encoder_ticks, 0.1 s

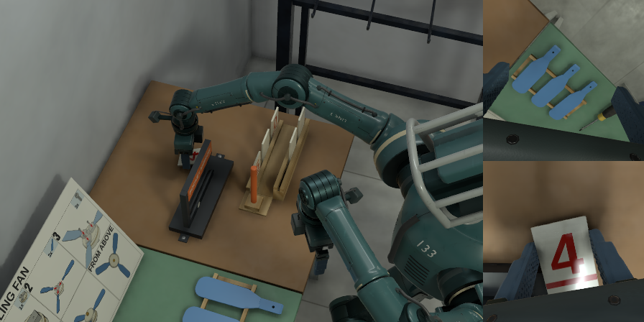R joints -66 147 2 50 -16 61 -6, 548 -507 843, 1 0 -100, -28 -96 -1, 54. L joints 134 17 -94 91 -47 96 -103, 353 8 1148, 0 -5 -100, -1 100 -5, 110. Torso joints 314. Base. Camera 648 827 2571, -11 -59 -80, -98 20 -1
1302,3717,2066,2622,1864,2742,1978,54,3575,2241,984,3086,1515,3137,875,110,314,0,0,2048

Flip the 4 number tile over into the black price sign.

1324,3698,2112,2610,1802,2781,2002,44,3554,2277,999,3126,1511,3037,920,70,314,0,0,2048
